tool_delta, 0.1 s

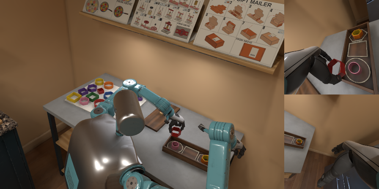R 377 720 637, 0 100 0, 89 0 45, 96, tips 15 -12 123, 21 106 124, 4 106 125. L 269 998 1095, -1 100 0, -97 -1 -26, 35, tips 16 -12 124, 15 -79 126, 6 -44 63. Base. Camera 1110, 3 56 83, 100 -6 0

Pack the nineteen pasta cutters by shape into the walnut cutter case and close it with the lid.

R500500500500500500500 L549467501500500491485t501490499i501511499m500500500
